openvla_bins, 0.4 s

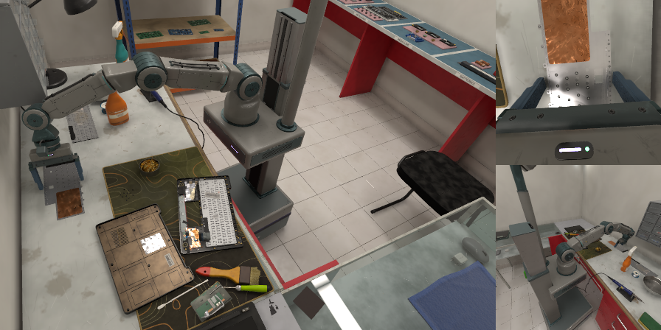R -621 54 1033, 3 89 46, -89 23 -39, 109. Base. Camera 1615, 12 -70 -71

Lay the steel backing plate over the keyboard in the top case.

128 130 131 128 128 128 255 128 128 128
